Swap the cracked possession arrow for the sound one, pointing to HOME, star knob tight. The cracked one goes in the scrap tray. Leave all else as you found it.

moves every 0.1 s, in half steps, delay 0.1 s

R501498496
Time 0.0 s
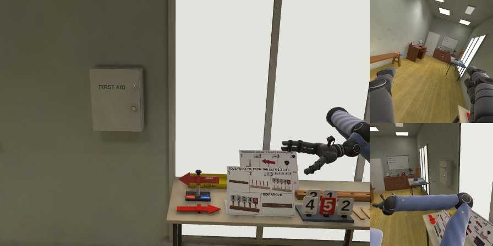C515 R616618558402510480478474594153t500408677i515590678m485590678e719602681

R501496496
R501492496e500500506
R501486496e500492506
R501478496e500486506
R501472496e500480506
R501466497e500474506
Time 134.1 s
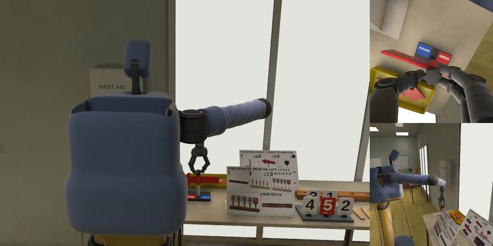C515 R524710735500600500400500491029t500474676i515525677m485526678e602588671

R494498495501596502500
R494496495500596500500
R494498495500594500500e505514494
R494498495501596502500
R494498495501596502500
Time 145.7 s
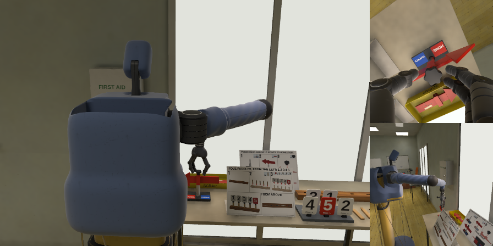C515 R524711734499600500420499560061t500458676i515541678m485541678e603589670

hold
R497492497
R497484497
R497472497
R496458495502498499500e501450497
R497442484508492498500e507440489
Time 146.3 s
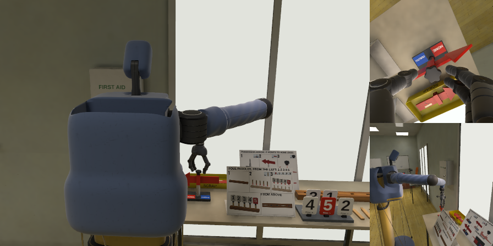C515 R524705734499600501419499559061t500458676i515541678m485541678e603583670

R496428468513486496500e528456468
R494422445524480495500e543466449
R494420426531472492500e553470433
R493422425532470490500e551472434
R493432429531472491500e546484438
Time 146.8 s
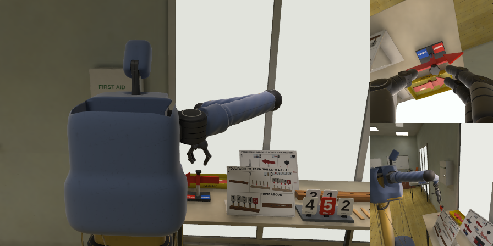C515 R523685719502597525408492539061t500458676i515541678m485541678e614572656

R492448446523478493500e537490449
R494468466513486496500e523496466
R495484485506492498500
hold
hold
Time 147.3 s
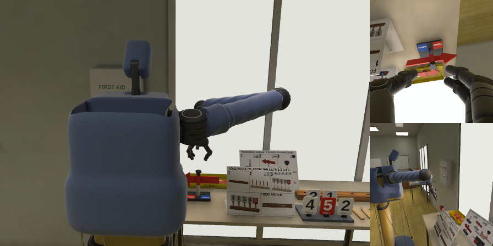C515 R522677712502593538404491526061t500458676i515541678m485541678e619570648

hold
hold
hold
R497496497
hold
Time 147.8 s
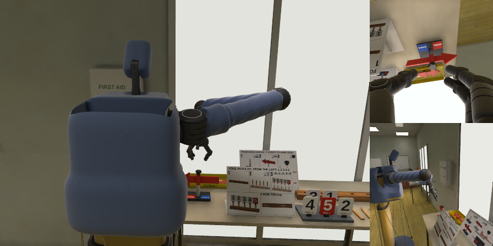C515 R522677711502593537404491526061t500458676i515541678m485541678e619570648

hold
hold
hold
hold
hold
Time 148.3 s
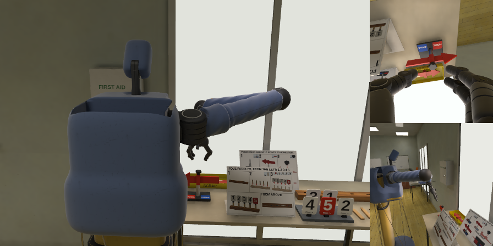C515 R522676711502593537404491526061t500458676i515541678m485541678e619570648

done
